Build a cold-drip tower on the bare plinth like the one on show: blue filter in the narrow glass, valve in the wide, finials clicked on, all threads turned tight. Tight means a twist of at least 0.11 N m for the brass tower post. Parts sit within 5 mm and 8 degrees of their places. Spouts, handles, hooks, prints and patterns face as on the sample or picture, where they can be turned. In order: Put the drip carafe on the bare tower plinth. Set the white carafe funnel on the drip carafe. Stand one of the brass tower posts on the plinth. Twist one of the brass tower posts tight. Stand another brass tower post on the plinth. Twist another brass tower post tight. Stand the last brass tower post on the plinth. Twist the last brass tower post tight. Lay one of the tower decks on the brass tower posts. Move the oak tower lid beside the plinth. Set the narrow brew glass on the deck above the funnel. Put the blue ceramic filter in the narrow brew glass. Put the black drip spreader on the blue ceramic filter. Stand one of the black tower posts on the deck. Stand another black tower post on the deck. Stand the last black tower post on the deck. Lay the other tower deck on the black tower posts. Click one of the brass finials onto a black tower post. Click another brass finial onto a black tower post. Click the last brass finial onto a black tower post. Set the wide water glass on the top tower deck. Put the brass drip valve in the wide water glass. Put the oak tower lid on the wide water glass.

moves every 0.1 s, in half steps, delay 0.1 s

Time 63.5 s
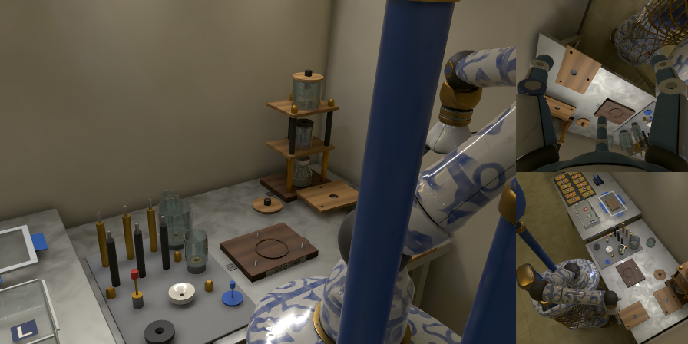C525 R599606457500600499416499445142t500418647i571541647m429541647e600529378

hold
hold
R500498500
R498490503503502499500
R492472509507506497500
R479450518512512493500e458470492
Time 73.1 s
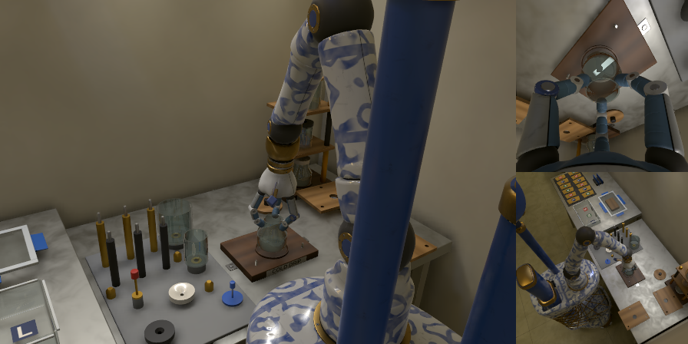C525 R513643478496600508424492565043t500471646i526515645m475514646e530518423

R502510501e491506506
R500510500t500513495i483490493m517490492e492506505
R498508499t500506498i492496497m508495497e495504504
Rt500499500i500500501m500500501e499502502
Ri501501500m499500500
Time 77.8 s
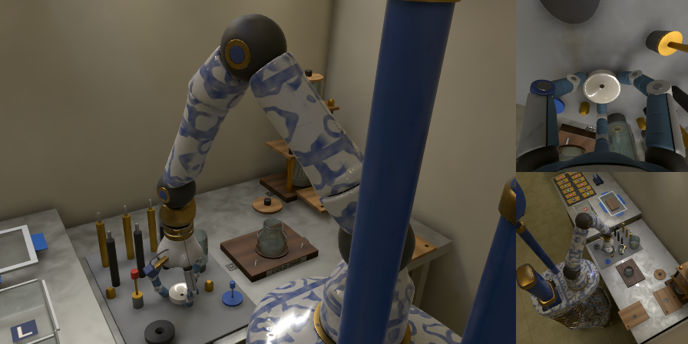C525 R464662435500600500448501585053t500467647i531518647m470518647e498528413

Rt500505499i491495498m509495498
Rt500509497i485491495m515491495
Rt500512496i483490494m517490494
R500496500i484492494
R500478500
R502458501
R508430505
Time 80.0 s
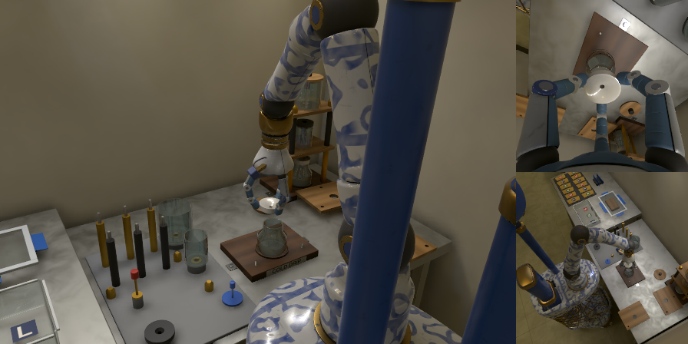C525 R513633477500600499451501587049t500469646i529516646m471516646e529517420

R501526498
hold
hold
hold
hold
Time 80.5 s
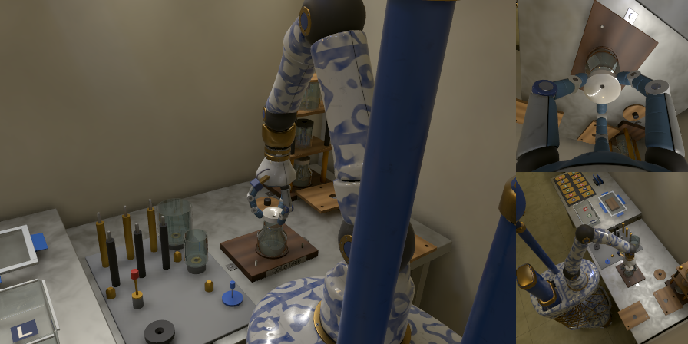C525 R513637478500600499452501588049t500468646i529516646m471516646e527518421

hold
R500502500
R498506499
R498510499
R500510500
R500510500
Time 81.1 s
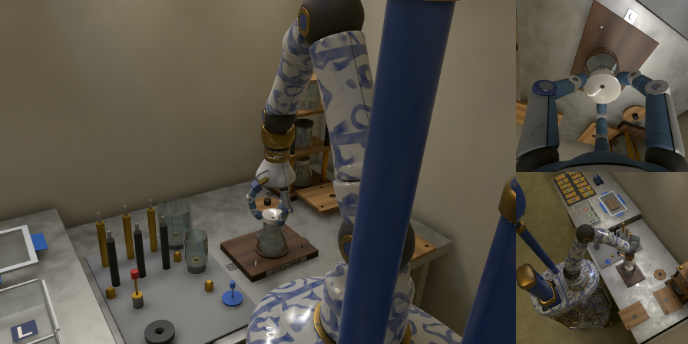C525 R513639478500600499452501588049t500468646i529516646m471516646e527518422

R500510500
R500512500
R500510500t500509497i489493496m512493496
R500506500t500503499i496498499m504498499
Rt500499500i501500500m499500500
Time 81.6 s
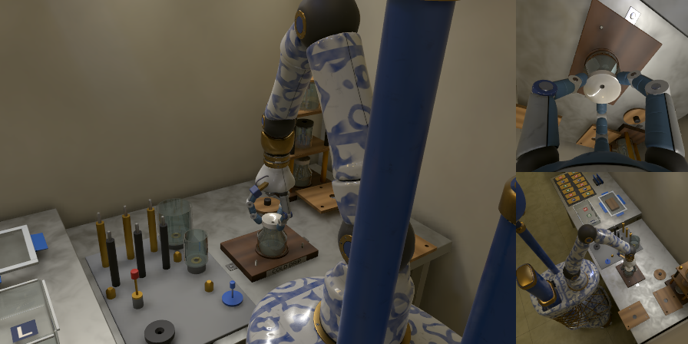C525 R513642478500600499452501588049t500468646i529516646m471516646e526519424

Rt500499500i501501500m499501500
Rt500498500i501501500m498501500
Rt500498500i502501500m498501500
Rt500494500i505503500m495503500
Rt500493500i506504500m495504500
Rt500494500i504503500
hold
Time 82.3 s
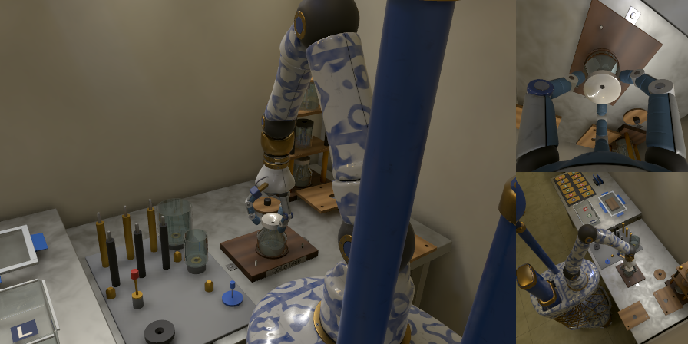C525 R513642478500600499452501588064t500460646i535519646m465520646e526519424

R500496500
R498478499
R489458498500498500500t500502500i498499500m502499500
R464448493500488500500t500508500i493496500m507496500
R434442488500476500500t500511500i490495500m510494500
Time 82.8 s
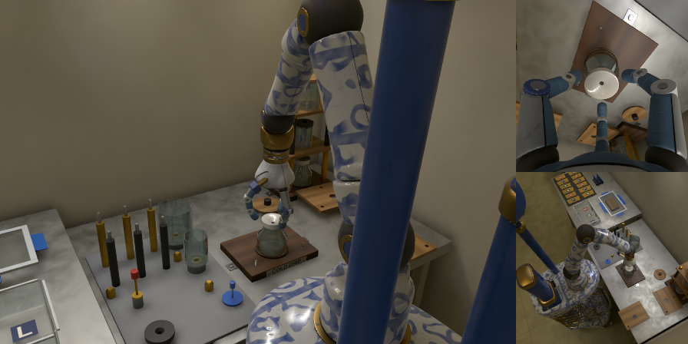C525 R511636477500600499450500587065t500460646i535520646m465520646e527517419

R414448485498470499500t500511500i490495500m510494500
R405458484498466499500t500511500i490495500m510494500
R401466484500466500500t500501500i498499500m502499500
R400470481500466500500t500505499i493496498m507496498
R400474481499466502500t500503500i497498500m503498500
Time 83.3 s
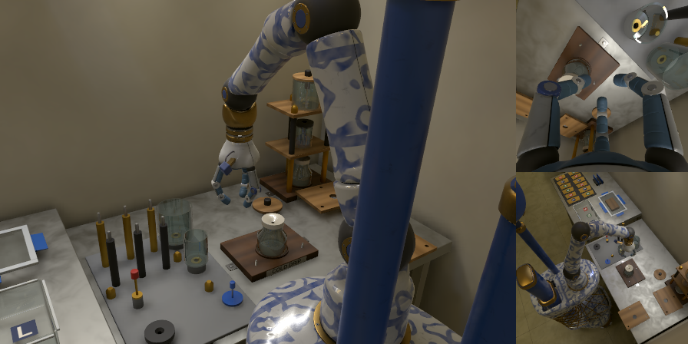C525 R487624473501600499427501568039t500473646i524514646m476514647e522517416

R397476483499466502500m504498500
R397480483500466500500t500499501i501500501m499500501
R398482482500466500500t500505499i494496498m507496498
R398484482499464502500t500501500i499499500m501500500
R399486483501466503500t500504498i495497498m505497498
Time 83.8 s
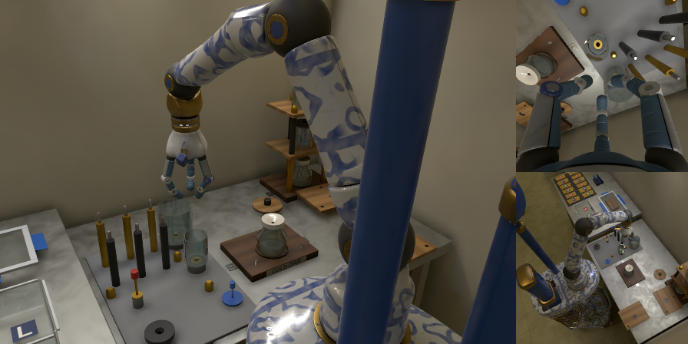C525 R458618469502600499409502541028t500477646i519511646m482510646e511523418

R397490483501466503500t500499501i501501501m498501501
R395494482499466502500
R397498483499466502500
R398502482502466501500
R404512483502468501500
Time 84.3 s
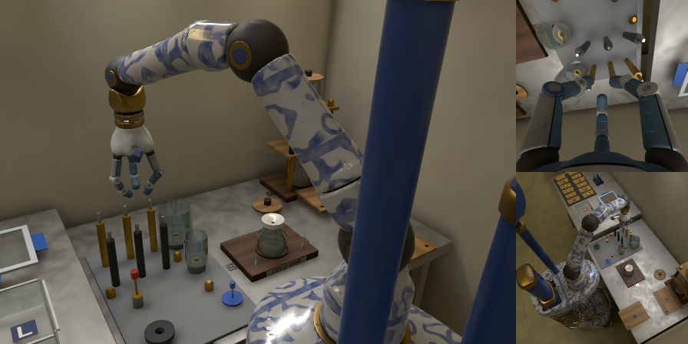C525 R430616464502600499400502509028t500477647i519511646m481511646e495536423

R416522486501472503500
R442528491501482503500
R470528495501492503500
R489518498
R497506501
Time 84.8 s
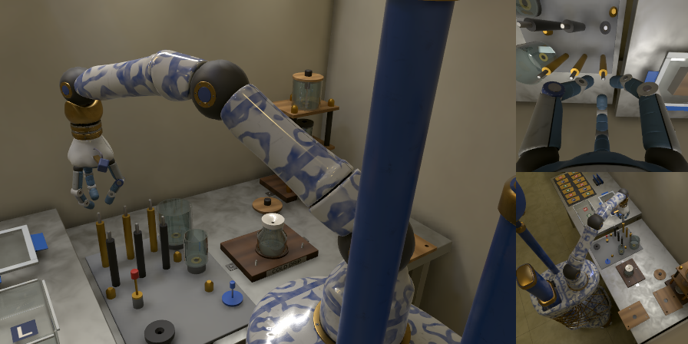C525 R414622461501600499400501491028t500477647i519511646m481511646e485548425

hold
R500500500500500500500
hold
hold
R501518503
R501538503
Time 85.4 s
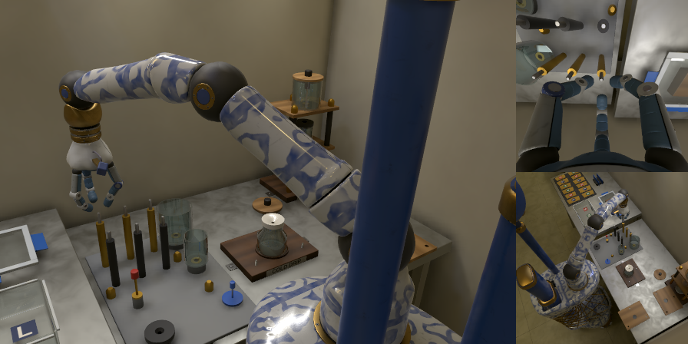C525 R414624461501600499400501491028t500477647i519511646m481511646e485548425

R502550501
R500552500t500503500i498499500m502499500
R500544500t500503499i497498499m503498499
R500530500t500509496i489494495m511494495
R502514501t500501500i500500501m501500500
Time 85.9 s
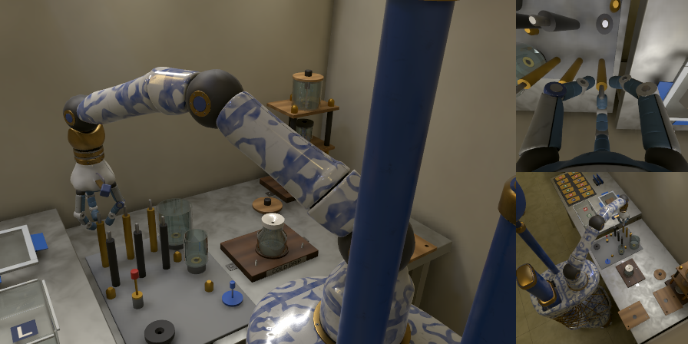C525 R414636461501600499400501491020t500481646i515509645m484509645e483552426

Rt500506498i493496497m507496497
R500500500500498500500t500511496i487492493m513492493
Rt500517491i479488486m520488487
Ri481489488
R501496498t500516492
R501482498
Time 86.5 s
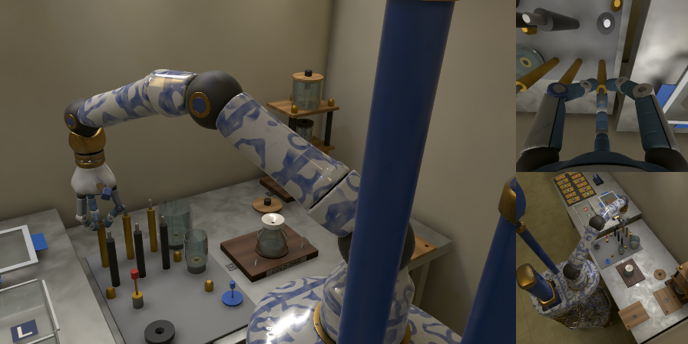C525 R414637461501600499400501490012t500485645i512507644m488507644e483552426

R500466500
R500446500m518489488
R502428501
R506412502500494500500
R511398502500488500500
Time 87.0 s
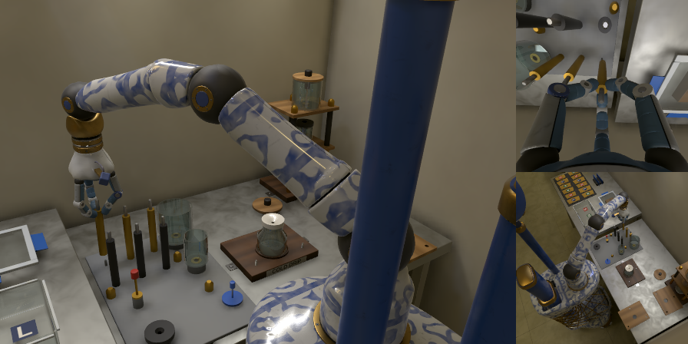C525 R414624462501600499401501490012t500485645i512507644m488507644e486547425

R522398502500482500500
R537404505500478500500
R558416509500474500500
R576432511498474499500
R591448514499474497500
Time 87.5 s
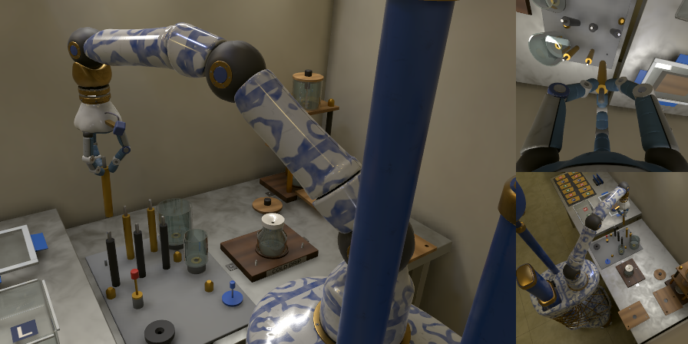C525 R424599463500600499405500470012t500485645i512507644m488507644e497534423

R597462515501474498500
R602472516500474500500
R603480517498474499500
R603488517499474497500
R605492518499474497500
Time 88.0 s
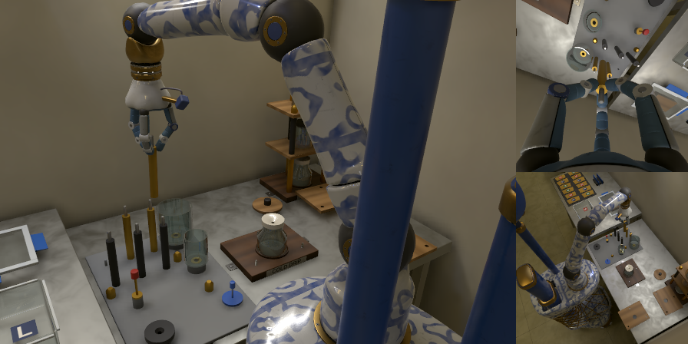C525 R451591467500600499415499448012t500485645i512507644m488507644e518519418

R605494518501474498500
R603496517501476498500
R605500515499474497500
R603502517498474499500
R603506517498474499500
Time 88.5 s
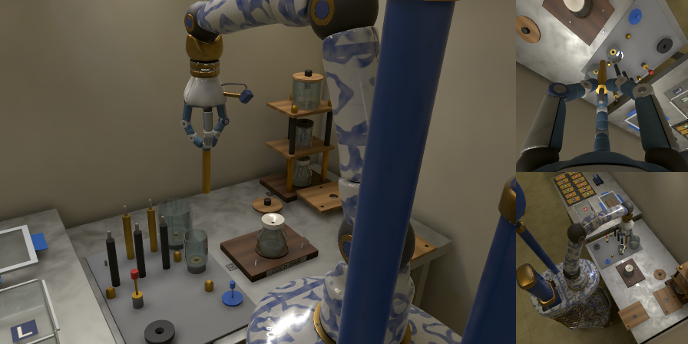C525 R479590472500600499430499428012t500485645i512507644m488507644e533512410

R603508517499474497500
R602510516501474498500
R603514517501474498500
R601520517501474498500
R599528516499474497500
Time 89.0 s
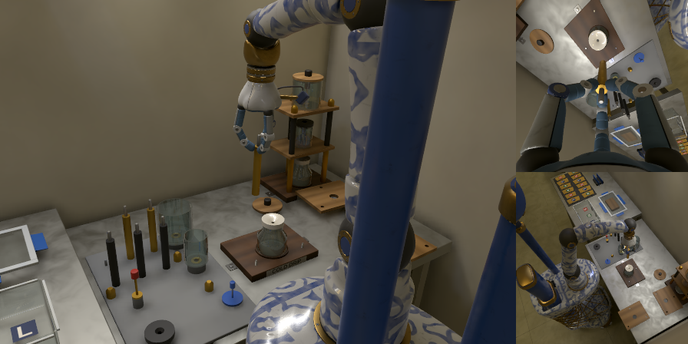C525 R508594476499600499450499414012t500485645i512507644m488507644e541510404

R593540515498474499500
R584554514500476500500
R565570513501480498500
R546584510501484498500
R526590505
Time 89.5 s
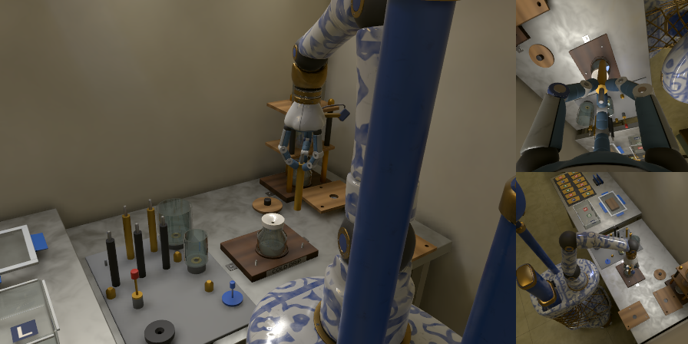C525 R530609480500600499469498405012t500485645i512507644m488507644e543511409

R511586502
R502566501
R500544500
R499520497
hold
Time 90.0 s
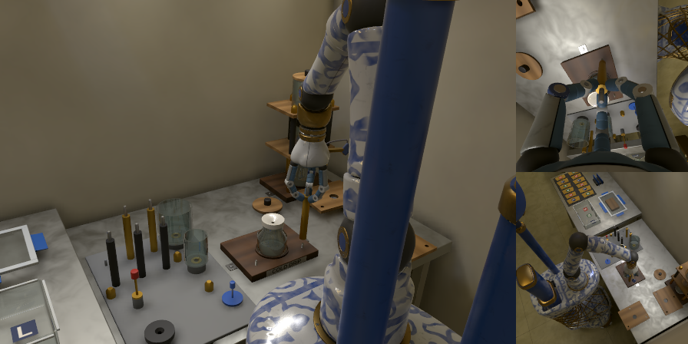C525 R532628480500600498471498404012t500485645i512507644m488507644e542514418

hold
hold
R500506500503500499500
R498514499506500499500
R499514497
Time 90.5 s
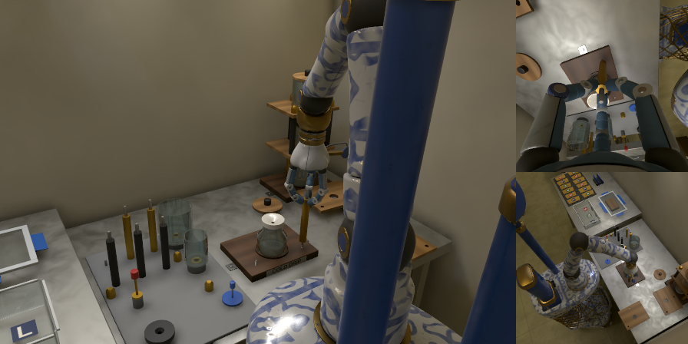C525 R532629480500600500471500404012t500485645i512507644m488507644e542514418

R501512498
R502512501t500516491i483488488m518490488
R500510500500504500500
R500506500500522500500
R500500500500546500500e486502500
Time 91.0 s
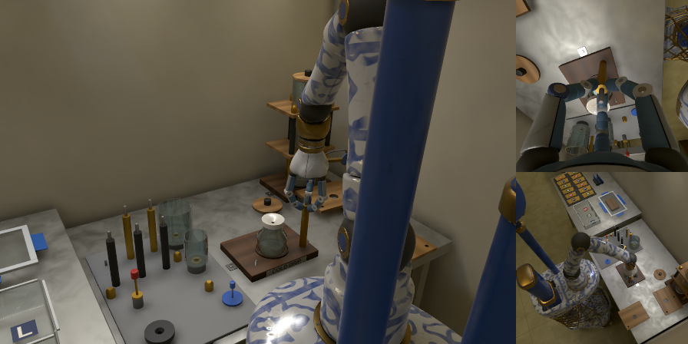C525 R532633480501600501468501405012t500486645i512507644m489508644e541515419

R500500500500576500500
R500500500500598500500
R500500500499606502500
R500500500499610502500
R500500500500610500500
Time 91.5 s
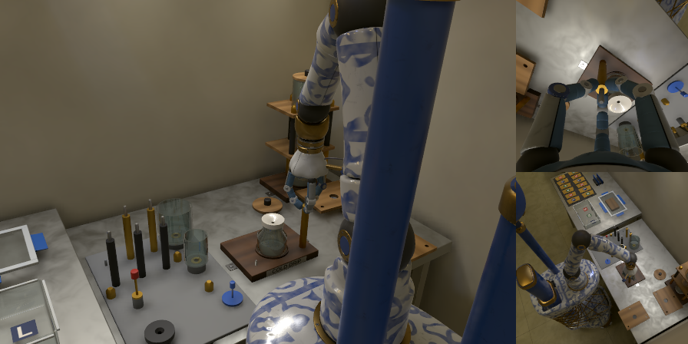C525 R532633480501600500409501458012t500486645i512507644m489508644e537515419

R500500500500610500500
R500500500499610502500
R501500498499610502500
R501500498498610499500
R499500497498608499500e476506501
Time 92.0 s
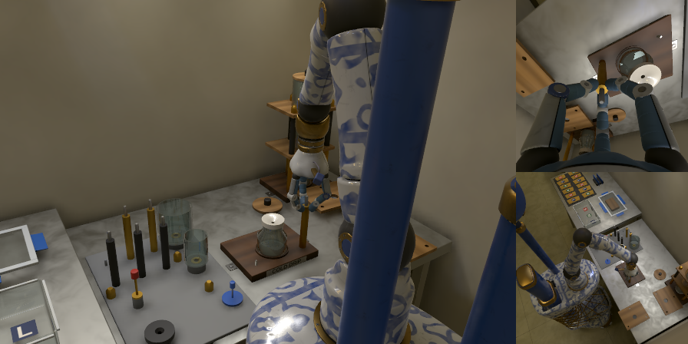C525 R532633480501600498418502558012t500486645i512507644m489508644e533516420

R498500499500610500500i482489488m517488488
R499500497500610500500
R499500497500608500500
R499500497498610499500
R499500497498610499500
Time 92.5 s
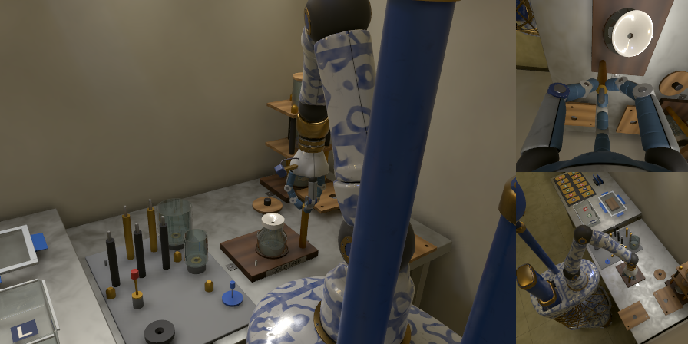C525 R532633480500600497508503600012t500486645i512507644m489508644e527517420

R498500499500608500500
R499500497500608500500e469508497
R499502497498608499500
R498502499499610497500
R498502499499610497500
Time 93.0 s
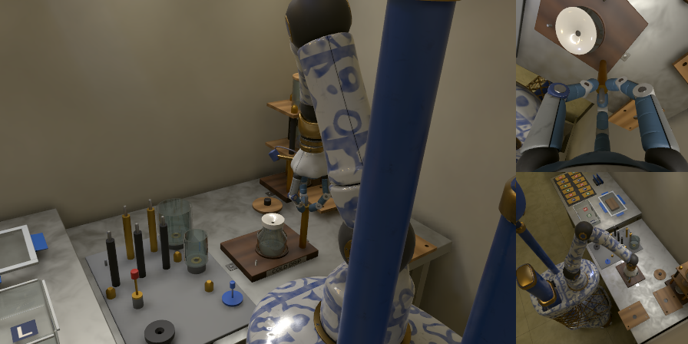C525 R532633480499600498590502545012t500486645i512507644m489508644e519519419

R499502497498610499500
R499502497498608499500
R499502497499610497500
R498502499499606497500
R498502499499586497500
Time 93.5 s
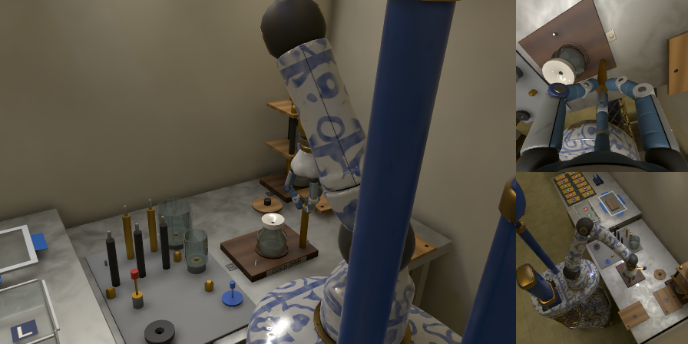C525 R532633480499600499584500445012t500486645i512507644m489508644e509523418

R498502499498562499500
R499502497498534499500
hold
hold
R500498500500500500500
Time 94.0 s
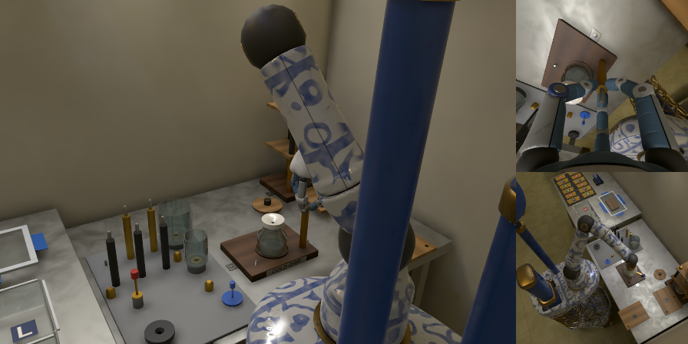C525 R532633480500600499556499417012t500486645i512507644m489507644e506525418

Ri481490488m516488489
hold
hold
R499500497t500514493i484491491m514489491
R499504497500496500500t500506498i493496497m506495497
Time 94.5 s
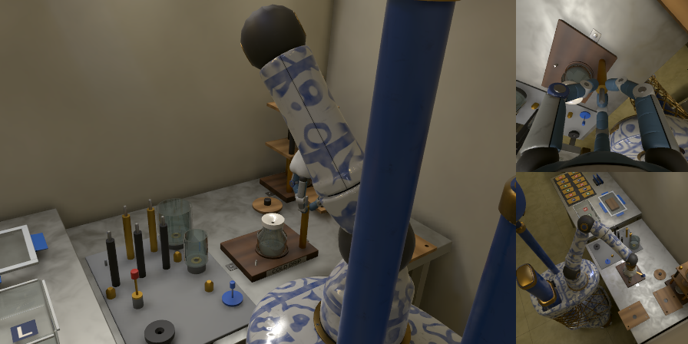C525 R532633480500600499556499417012t500486645i512507644m489507644e506525418

R498504499500476500500t500499500i501500500m500501500
R498502499498452499500m499501500
R500502500498424499500t500498500i501501500m499501500
R500502500500400500500t500498500i501501500m498501500
R500500500500390500500i501500500
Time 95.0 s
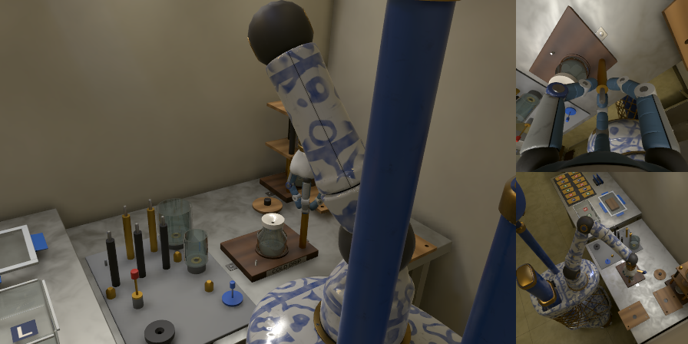C525 R532633480500600499586499449017t500483645i514509645m487508644e512522418

R500498500501390498500
R500498500501392498500
R500498500500392500500
R499498502500390500500
R501500503500390500500
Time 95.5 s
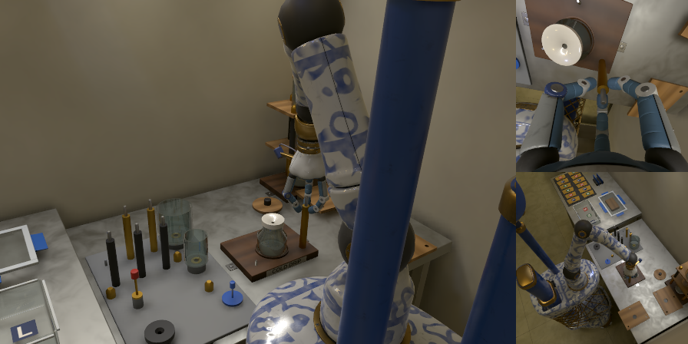C525 R532633480502600500587499549019t500482645i515509645m486509644e522518418

R502500501498390499500
R500498500499392497500
R500498500501392498500t500499500
R500498500500392500500t500498500i502501500m498501500
R500500500498390499500
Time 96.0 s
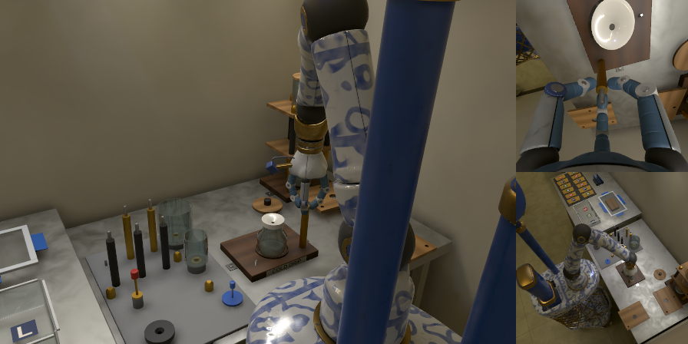C525 R532633480502600502503498600020t500482645i515509645m485509645e530516418

R500500500498390499500t500498501i503501501m497501502
R500498500498392499500t500498501i502501501m497501502
R502498501499390497500t500498501i502501501
R502500501501390498500m498501501
R500500500498390499500
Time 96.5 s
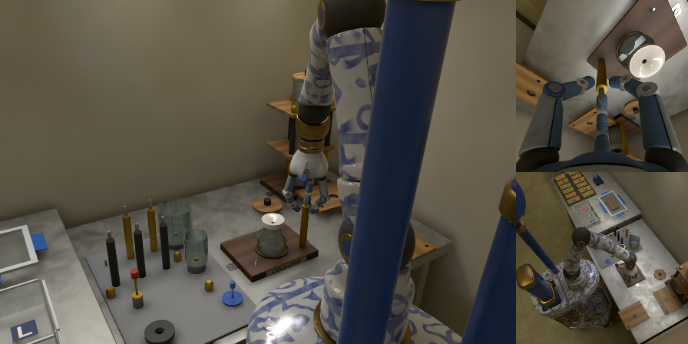C525 R532633480501600502415500553026t500479646i518510646m482511646e535515418

R500498500498392499500t500499500
R500500500499390497500t500502500i499499500m503499500
R500500500499392497500t500505500i494496500m505497500e508500503
R502498501498392499500i492496501
R499498502498390499500t500505500i496498500m505497500
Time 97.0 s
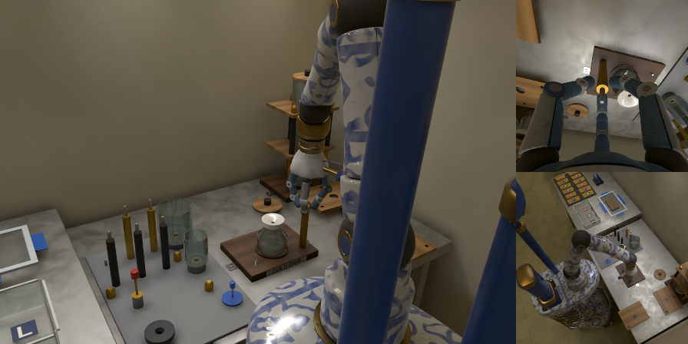C525 R532633480500600501411501454022t500481646i516509646m484510647e539515419

R502500501498394499500t500505500i500501500m505497500
R502500501501412498500t500503500i498498499m502499500
R499500502500440500500t500503498i492494496m506496496
R500500500500490500500t500507495i485490492m512493492
R500500500500538500500t500509495i484490491m514493491
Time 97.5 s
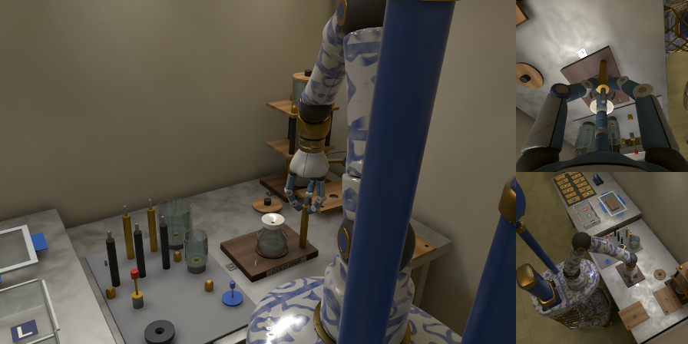C525 R532633480500600500466500406014t500486646i514509647m487506647e541515420

R500498500500574500500t500507497i487491493m512495494
R502498501500598500500t500506498i487493494m511496495
R500498500502608501500t500507497i486492493m512495494
R500498500501610503500t500508495i484491491m514494492
R499500502499610502500t500510494i482490489m515493491
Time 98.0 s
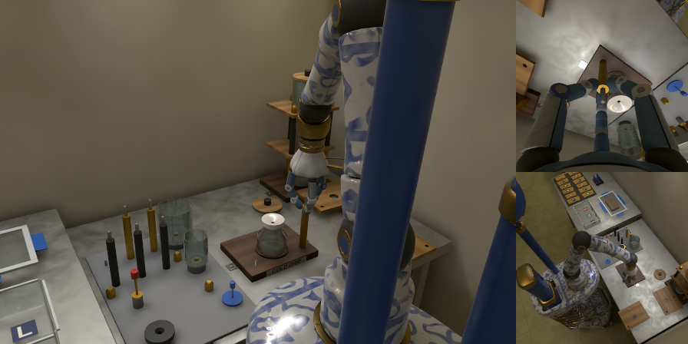C525 R532633480500600500409500459013t500486646i513508647m487506646e538515420

R499500502499610502500e477502499
R499498502500610500500t500510495i482491490
R499498502500610500500m514494492
R499498502500610500500
R499498502502610501500
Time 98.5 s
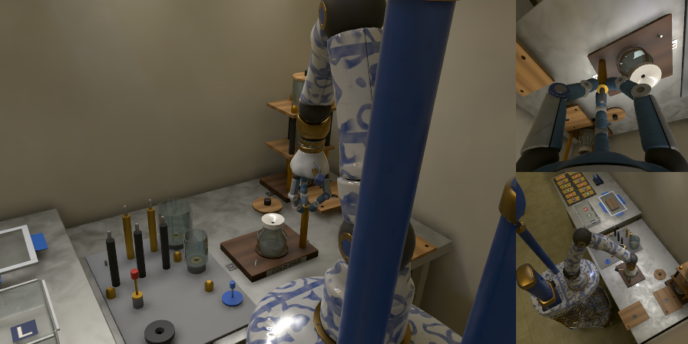C525 R532633480500600499418500558013t500486645i513507647m488505646e533516419

R499500502502610501500
R499500502500610500500
R499500502499610502500
R499500502502608501500
R499500502500610500500
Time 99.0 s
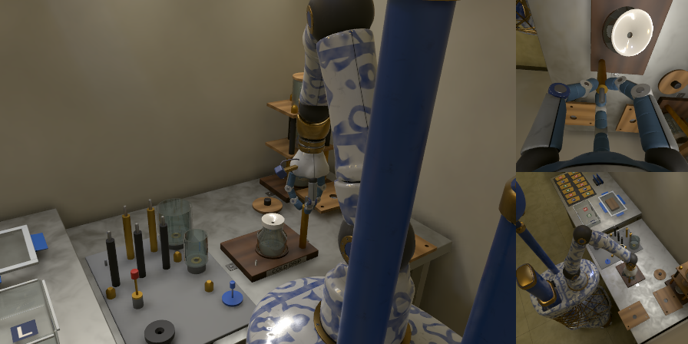C525 R532633480500600499508501600012t500485645i513507646m487505646e528516419

R499500502500610500500e469508497
R499500502500610500500
R499500502500610500500
R499500502500610500500
R499500502500610500500
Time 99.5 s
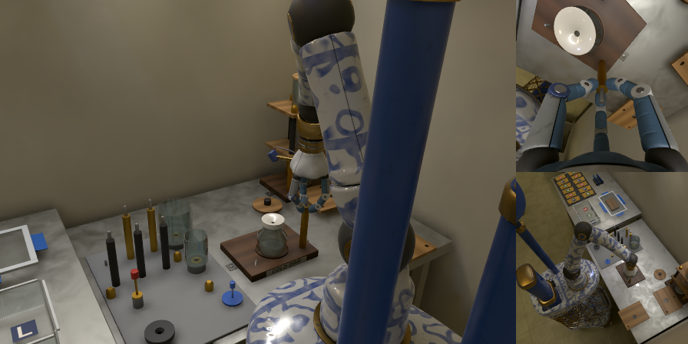C525 R532633480500600499590500544013t500486645i512507646m487505646e520519418

R500500500500610500500
R500500500500610500500e457516496
R500502500500610500500
R500502500500604500500
R500502500500588500500m516496492
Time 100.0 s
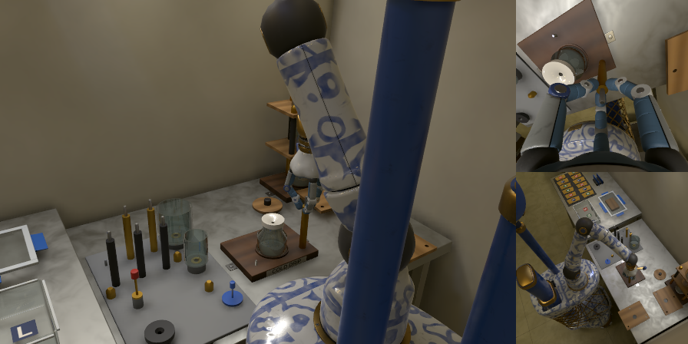C525 R532633480500600500584500445012t500486645i512508646m487505646e510523418

R500500500500562500500
R500500500500532500500
Rt500508496i485491491m513496494
Rt499506498i488492493m510498496
R500502500500500500500
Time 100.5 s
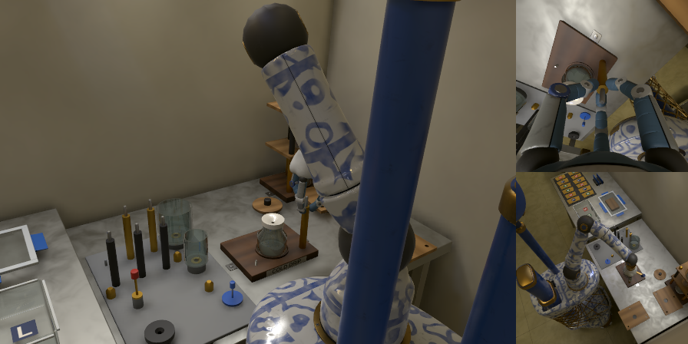C525 R532633480500600500556500417013t500486646i512508647m487506646e506525418

Rt500504498i490494495m508498497
Rt500502499i496498498m503499499
R500502500498496499500t500500499i500501500m499500500
R500502500498478499500t500499500i501501500m499501500
R500502500500452500500t500498500i501501500m499501500
R501500498502422501500t500497500i502500500m498502500
R500498500500402500500t500494500i506502500m495503500
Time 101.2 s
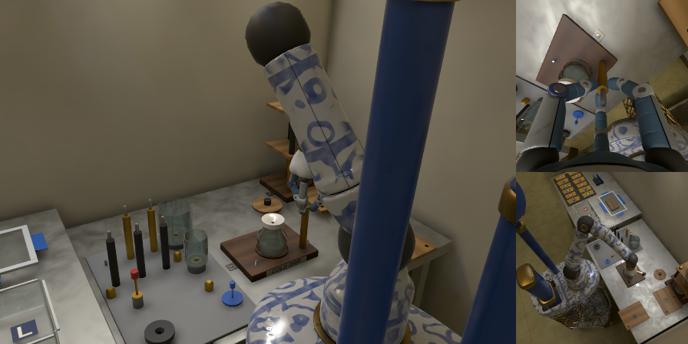C525 R532633480500600500575500434017t500484646i514510647m485507646e510523418

R502498501500392500500m496504500
R502500501500392500500t500496501
R500498500501390498500
R500498500501390498500
R500498500500392500500
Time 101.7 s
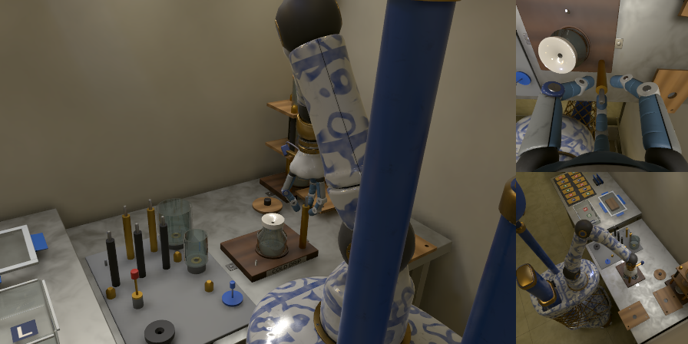C525 R532633480501600500595499530029t500478646i520512647m481511646e521518418

R500500500500392500500
R499500502500390500500
R500498500500390500500
R502498501500390500500
R500500500500390500500
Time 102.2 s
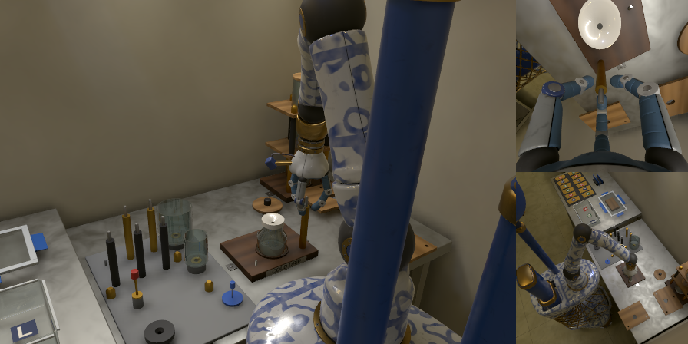C525 R532633480500600500523500597029t500478646i520512647m481511647e529516419

R500500500499390497500
R500500500499392497500
R500498500500392500500e512498503
R502498501500392500500
R500500500500390500500
